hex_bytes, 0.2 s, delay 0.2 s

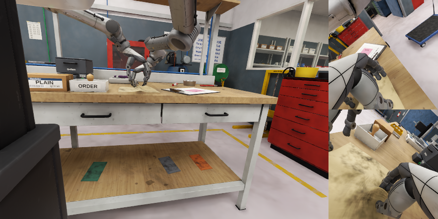R -145 102 945, -2 100 0, -98 -2 -22, 32, tips 16 31 132, 24 76 135, 7 82 134, -11 78 131. L -129 49 776, 1 100 0, -97 1 -23, 57, tips 13 -14 134, 25 -87 136, 6 -88 135, -11 -88 131. Camera 967, 1 25 97, 100 -6 0

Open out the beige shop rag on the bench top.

7D77D67FE800800800A8680080080080C7FC80A8007FB80C8007F38008007FF80080080080071E800800800800800800800800800800800800
